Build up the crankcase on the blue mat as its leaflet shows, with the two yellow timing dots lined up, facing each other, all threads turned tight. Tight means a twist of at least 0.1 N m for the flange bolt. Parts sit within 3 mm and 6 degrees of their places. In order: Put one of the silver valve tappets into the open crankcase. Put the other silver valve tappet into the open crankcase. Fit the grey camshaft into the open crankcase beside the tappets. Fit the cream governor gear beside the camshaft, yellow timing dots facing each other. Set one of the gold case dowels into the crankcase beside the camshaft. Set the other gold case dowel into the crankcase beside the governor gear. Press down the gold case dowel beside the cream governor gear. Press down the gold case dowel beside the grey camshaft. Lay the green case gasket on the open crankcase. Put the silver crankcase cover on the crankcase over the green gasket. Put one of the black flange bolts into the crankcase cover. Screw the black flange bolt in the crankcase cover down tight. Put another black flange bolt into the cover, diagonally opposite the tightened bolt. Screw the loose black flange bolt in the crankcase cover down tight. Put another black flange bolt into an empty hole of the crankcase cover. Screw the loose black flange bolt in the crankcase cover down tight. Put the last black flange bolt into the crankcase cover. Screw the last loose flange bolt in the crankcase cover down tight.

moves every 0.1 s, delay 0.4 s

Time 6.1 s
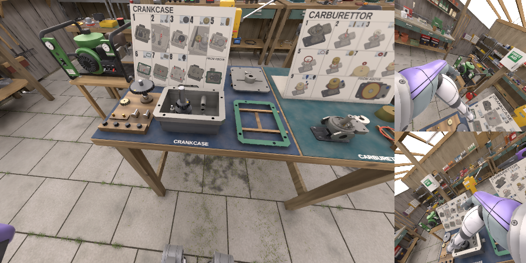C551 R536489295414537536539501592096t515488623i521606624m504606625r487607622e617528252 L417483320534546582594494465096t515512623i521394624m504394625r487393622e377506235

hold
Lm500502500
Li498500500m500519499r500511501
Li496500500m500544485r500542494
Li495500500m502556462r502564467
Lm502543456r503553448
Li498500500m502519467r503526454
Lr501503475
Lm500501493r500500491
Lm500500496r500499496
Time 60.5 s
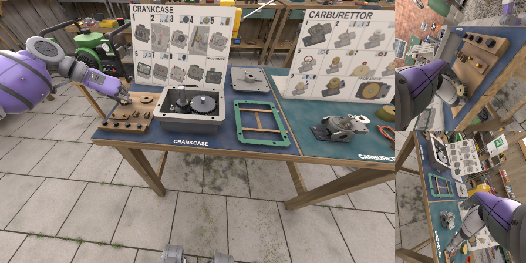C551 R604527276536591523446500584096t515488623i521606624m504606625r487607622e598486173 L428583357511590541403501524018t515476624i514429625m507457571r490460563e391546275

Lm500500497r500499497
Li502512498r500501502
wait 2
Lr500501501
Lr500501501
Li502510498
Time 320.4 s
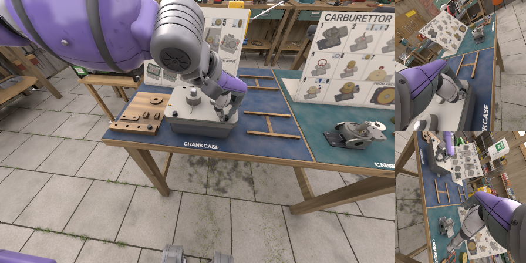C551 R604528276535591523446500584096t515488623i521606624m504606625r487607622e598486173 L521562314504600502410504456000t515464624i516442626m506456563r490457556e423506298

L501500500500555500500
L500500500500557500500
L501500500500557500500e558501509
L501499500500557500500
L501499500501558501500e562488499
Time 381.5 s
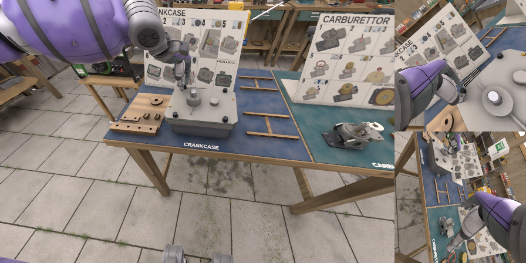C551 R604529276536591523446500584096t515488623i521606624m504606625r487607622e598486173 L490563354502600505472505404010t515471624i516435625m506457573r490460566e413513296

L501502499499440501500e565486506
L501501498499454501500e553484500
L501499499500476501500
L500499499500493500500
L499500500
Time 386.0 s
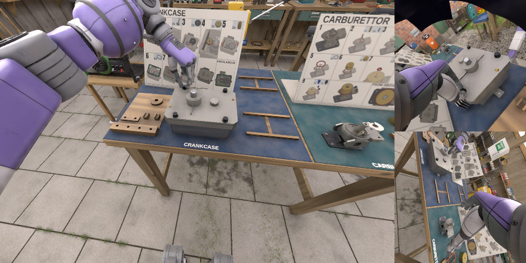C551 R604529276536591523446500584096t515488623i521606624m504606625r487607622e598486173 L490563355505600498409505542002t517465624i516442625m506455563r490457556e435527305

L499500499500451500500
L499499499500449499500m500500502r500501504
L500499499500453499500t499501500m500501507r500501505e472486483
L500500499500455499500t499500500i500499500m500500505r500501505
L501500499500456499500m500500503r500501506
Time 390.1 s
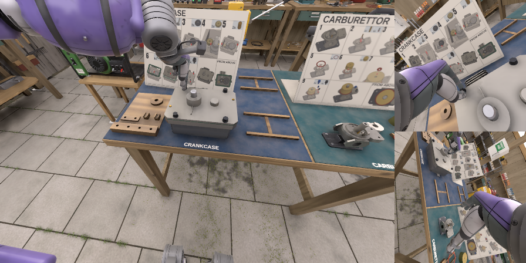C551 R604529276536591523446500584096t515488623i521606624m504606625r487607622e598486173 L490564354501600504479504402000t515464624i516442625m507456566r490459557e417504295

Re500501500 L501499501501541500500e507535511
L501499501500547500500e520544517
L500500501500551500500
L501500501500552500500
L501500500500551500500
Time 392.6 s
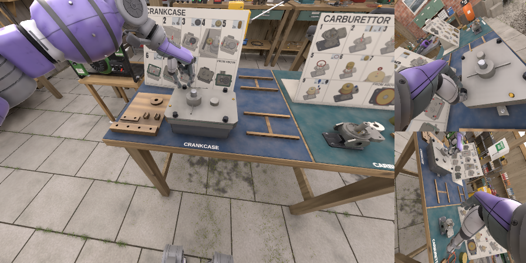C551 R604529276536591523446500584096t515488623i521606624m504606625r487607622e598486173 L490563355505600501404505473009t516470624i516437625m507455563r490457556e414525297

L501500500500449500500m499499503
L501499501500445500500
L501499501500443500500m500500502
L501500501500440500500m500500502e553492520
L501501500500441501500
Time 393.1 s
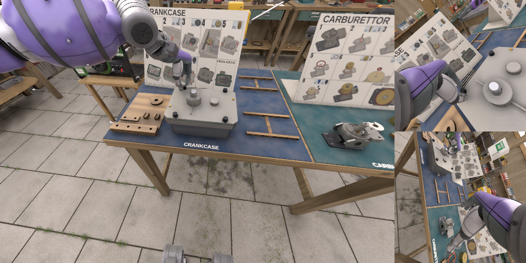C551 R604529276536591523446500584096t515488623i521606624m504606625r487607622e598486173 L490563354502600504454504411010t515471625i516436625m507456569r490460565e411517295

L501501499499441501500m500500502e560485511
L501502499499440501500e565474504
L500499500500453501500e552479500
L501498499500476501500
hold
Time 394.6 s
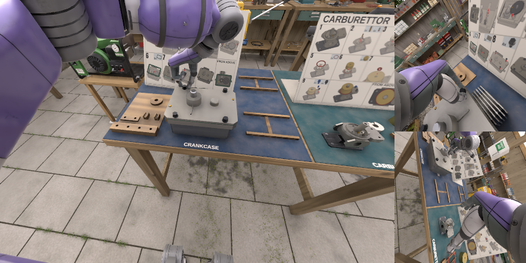C551 R604529276536591523446500584096t515488623i521606624m504606625r487607622e598486173 L490563354496600502593505464004t515467625i516439626m506456574r490460566e453507305

L500500500500503500500t501483493i503517493e499496499
L500499501500507500500t501483494m500500497r500500497e496488496
L500499500500514500500m500500497r500500497
L499499500500528500500m500500497
L499500500500544500500m500500497r500500497
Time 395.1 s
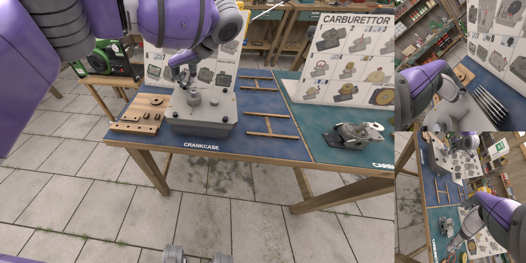C551 R604529276536591523446500584096t515488623i521606624m504606625r487607622e598486173 L490564354496600502592505461001t515464624i516441625m506456573r490460565e452507305

L499499501500553500500
L499499501500558499500t502483494m500500497r500499497
L499499501500559499500e443506483
L499499501500560499500
L500499501501555499500m500500497r500499499
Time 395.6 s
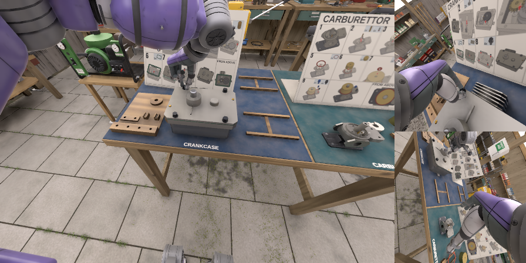C551 R604529276535591523446500584096t515488623i521606624m504606625r487607622e598486173 L490564354496600504569505428001t515464624i516442625m506456569r490460560e442502303

L500499501501548499500e472512488
L500499501501544499500
L500499501500541499500m500499498r500499499
L500499501500541499500
Re500500501 L501499502500541500500e503531508
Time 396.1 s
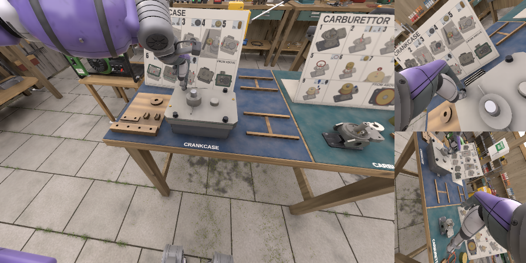C551 R604529276535591523446500584096t515488623i521606624m504606625r487607622e598486173 L490564354501600504472505404001t516465624i516442625m506456565r490459557e415507295

L501499502501544500500e515543515
L500499501500549500500e529538520
L500500501500553500500
L501500501500554500500
L501499500500545500500
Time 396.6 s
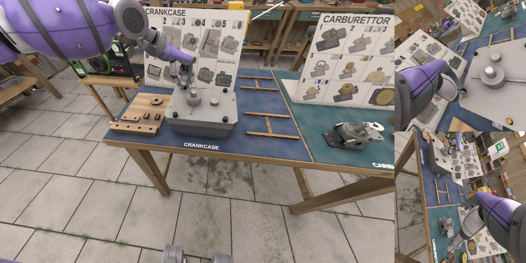C551 R604529276536591523446500584096t515488623i521606624m504606625r487607622e598486173 L490564355504600502413505451001t516465624i516442625m507454562r490457556e411517295

L501499499499524500500t498483494
hold
L500499499500501501500
hold
Lt499490497i502509497
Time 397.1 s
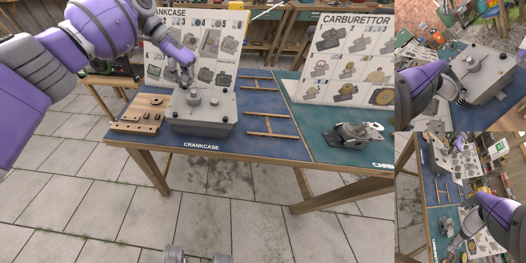C551 R604529276536591523446500584096t515488623i521606624m504606625r487607622e598486173 L490563355506600498407506537001t518464624i516442625m507454562r490457556e432527305

L501499500500498500500t500499500i500501500
L501498500500496500500t501501500i500499500
L500498500500495500500t500501500i499498500
L500499500500491500500t500501499i500498499
L500500500500484500500t500502500i500497500
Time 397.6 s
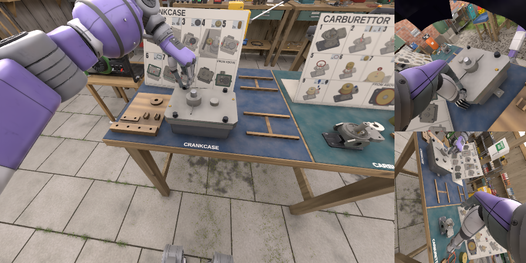C551 R604529276536591523446500584096t515488623i521606624m504606625r487607622e598486173 L490563355505600498409506542001t517465624i516442625m507454562r490457556e435527305

L499501500500472501500t500503499i500497500e466500488
L499500500500458501500
L499500499500450500500t499502500m500500502r500501502e455491479
L499500499500450498500i499499500m500503504r500501505
L500500499500454498500t498500500m500502508r500502508
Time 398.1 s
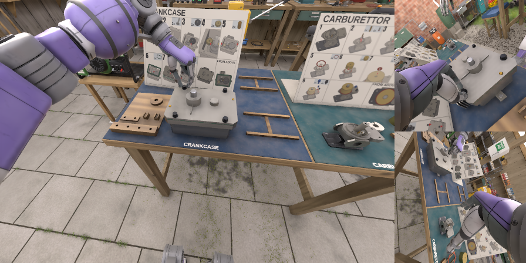C551 R604529276535591523446500584096t515488623i521606624m504606625r487607622e598486173 L490563355506600499404506527006t517468625i516440625m507454562r490457556e429528304

L501499499500456499500m500501504
L501500499500455500500i500499500m500500507r500501505e497493497
L500500500500454500500
L500500500500450499500m500500505
L501500501500446500500r500500501
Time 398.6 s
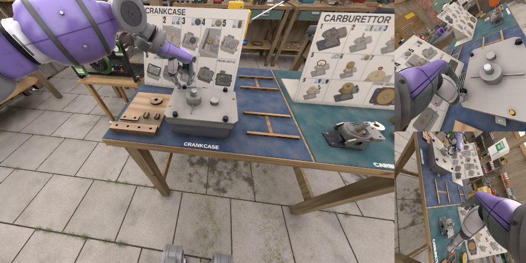C551 R604528276535591523446500584096t515488623i521606624m504606625r487607622e598486173 L490562355504600503414505449009t516471624i515437625m507457566r490459561e410523295

L501500501500445500500
L501500500500452500500
L500500500500473501500
L499500500500491501500
hold
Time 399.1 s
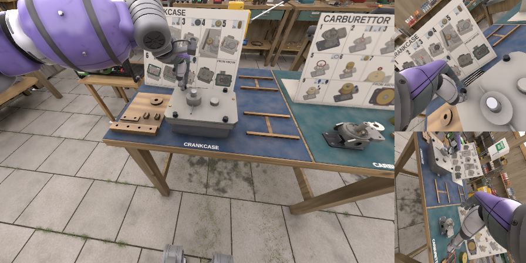C551 R604529276536591523446500584096t515488623i521606624m504606625r487607622e598486173 L490563354501600505485505401009t515470624i515435625m507457573r490460566e415519298

hold
L501502500t500497500i500503500
L501502499t499496500i500504500
hold
L500500500499501500500t500497500i501504500
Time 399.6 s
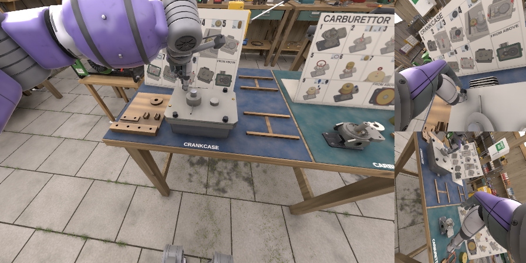C551 R604529276536591523446500584096t515488623i521606624m504606625r487607622e598486173 L490563354499600506529506404009t515470624i515435625m507457574r490460566e426519302

L500500500499502500500t500497500i500504500
L500500500500502500500t500497500i500504500
L500500500500502500500t501495498i501506498
L499501500500504500500t503480492i504521491m500500498r500500498
L499501500500511500500t505466483i507533481m500500497r500500497
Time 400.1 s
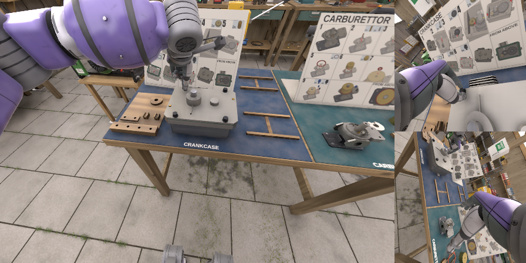C551 R604529276536591523446500584096t515488623i521606624m504606625r487607622e598486173 L490563354499600505528505404003t515467624i516439625m507457574r490460566e426519302

L500500500500519500500t505463480i508536478
L500500500500531500500t505463480i507536478m500500497r500500497e473502488
L500500500500541500500m500500497r500500497
L499500500500546499500m500500497
L499500501500547499500m500500497r500500497
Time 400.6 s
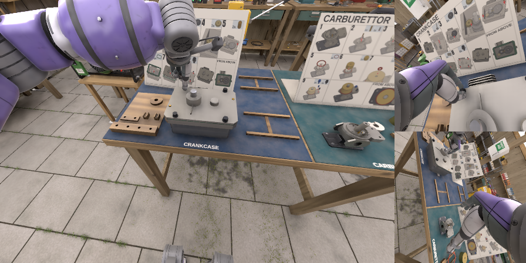C551 R604529276536591523446500584096t515488623i521606624m504606625r487607622e598486173 L490564354499600505520505402000t515464623i517442625m507457572r490460564e423519301

L500500501501547499500
L500499501501544500500m500500497r500499497e495506497
L500499501500536500500
L500500501500527500500m500500497r500499498
L500500501500522499500
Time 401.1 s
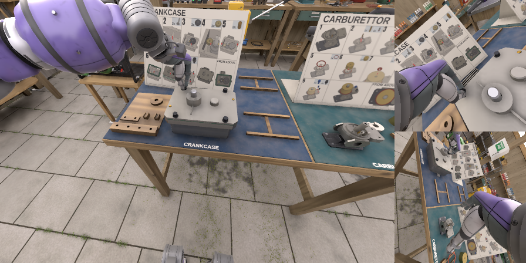C551 R604529276536591523446500584096t515488623i521606624m504606625r487607622e598486173 L490564354503600504450505413000t515464623i516443625m507456568r490460560e410523295

L501500501500521500500
L501499500500521500500t501464480m500499499r500499499
L501499500500520500500
L501500500500521500500
L501500500500520500500t498464480r499499500
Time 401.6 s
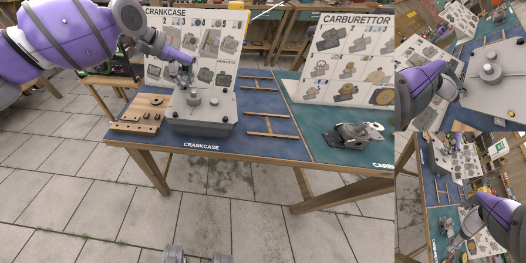C551 R604529276536591523446500584096t515488623i521606624m504606625r487607622e598486173 L490564355505600502410506457000t519464623i516443625m507456564r490459557e411527295

L501499500500515500500e513499506
L501499499500511501500t496465481
L501499499501508501500
L501499499500507500500t495465481
L501499499500507500500
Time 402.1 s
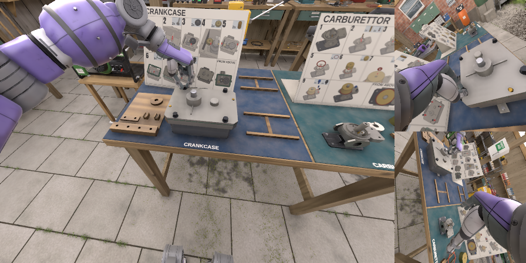C551 R604529276536591523446500584096t515488623i521606624m504606625r487607622e598486173 L490564355506600500400506492000t522463623i516443625m507455563r490457556e418529299

L501499499500507501500t494465481i508537477
L501499499500507501500
L501499499500507500500t493465481
L501499499500507500500
L501499499500507500500
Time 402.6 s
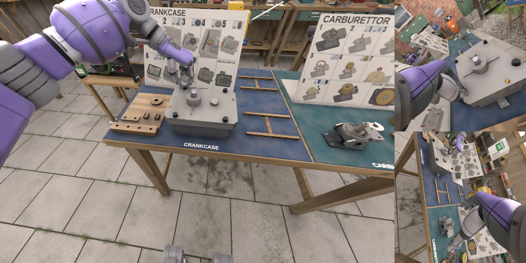C551 R604529276536591523446500584096t515488623i521606624m504606625r487607622e598486173 L490564355506600500401506508000t522463623i516443625m507455563r489457556e422529301

L501499499500507501500t492465481
L501499499500507501500
L501499499500505500500
L501499499500503500500t490465480
hold
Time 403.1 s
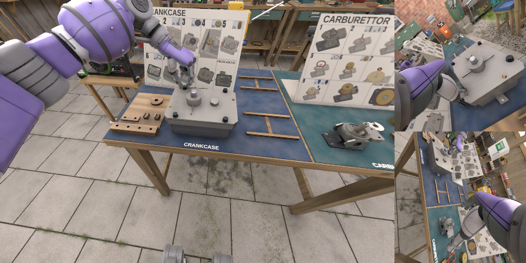C551 R604529276536591523446500584096t515488623i521606624m504606625r487607622e598486173 L490564355506600499402506518000t522463623i516443625m507455563r489457556e426529303

hold
Lt494480492i504523490
Lt499498499i500502499
Lt500501500i500499500
Lt499501500i499499500
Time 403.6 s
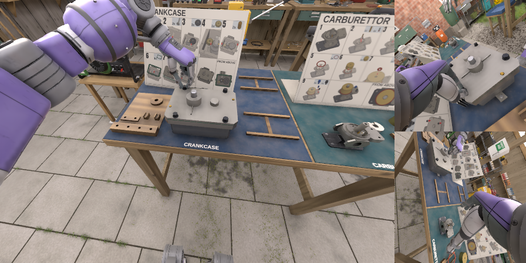C551 R604529276536591523446500584096t515488623i521606624m504606625r487607622e598486173 L490564355506600499404506526000t522463623i516443625m507455563r489457556e429529304

L500500500t499501500i500498500
Lt500501500i500497500
Lt500502499
Lt499502499
hold
Lt498501500m500500502r500501501
L500499500t496501501i499499500m500501505r500501505
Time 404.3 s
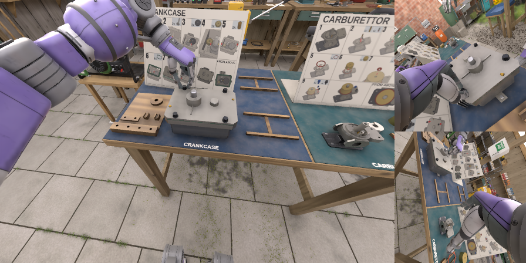C551 R604529276536591523446500584096t515488623i521606624m504606625r487607622e598486173 L490564355506600499404506527004t522467624i516440625m507455563r489457556e429529304

Lt495501501i499498500m500501504r501503507
L500499500t495501501m499501507r501502507
L500499500r501501505
Lm499500505r500500503
hold
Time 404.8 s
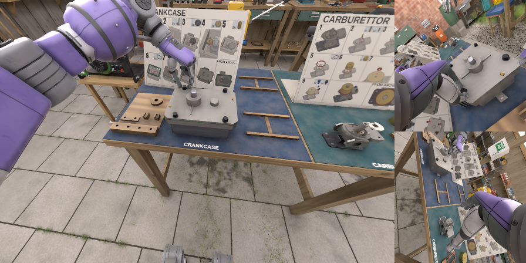C551 R604529276536591523446500584096t515488623i521606624m504606625r487607622e598486173 L490563355506600499404506527008t520470623i515437625m507456566r489458559e429529304

Lm500500502
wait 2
L500490500t499506500i500494500m500499501
L498480498501499499500t499512500i500489500
L489476487504497499500i500489500e472491489
L478477473507494499500e448494477
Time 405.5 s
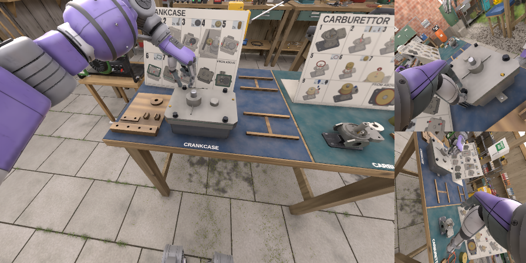C551 R604529276536591523446500584096t515488623i521606624m504606625r487607622e598486173 L490563355506600499404506527009t516470624i515436625m506457573r490460566e429529304

L468478460510492498500e433495465
L463481453512491497500e432498455
L461482449512490497500e435498445
L461482448513489497500
L464485452511490498500
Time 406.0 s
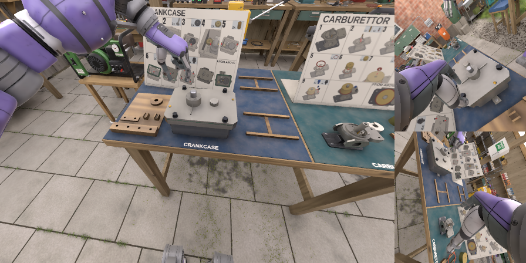C551 R604529276535591523446500584096t515488623i521606624m504606625r487607622e598486173 L486554350507600505403505522026t514482624i515424625m506456574r490460566e418526299

L467487458510492498500
L473489466508493498500
L479491473507494498500
L485493480505496499500
L488495485503497500500
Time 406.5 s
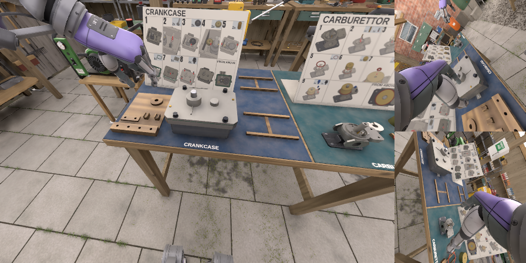C551 R604529276535591523446500584096t515488623i521606624m504606625r487607622e598486173 L465544323508595531400507504027t515482624i515424625m506456574r490460566e386524271

L492496490502498500500
L495498494501499499500
L497499497
L499500499500500500500
hold
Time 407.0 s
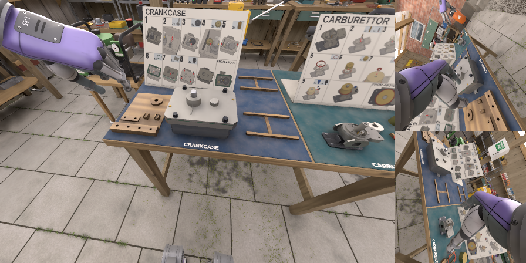C551 R604529276535591523446500584096t515488623i521606624m504606625r487607622e598486173 L456540312506591541400509497027t515482624i515424625m506456574r490460566e377524250

hold
hold
hold
hold
hold
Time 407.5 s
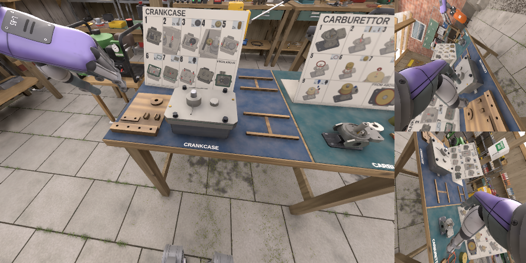C551 R604529276536591523446500584096t515488623i521606624m504606625r487607622e598486173 L454539311507590543401509496027t515482624i515424625m506456574r490460566e376524246

hold
hold
hold
hold
hold
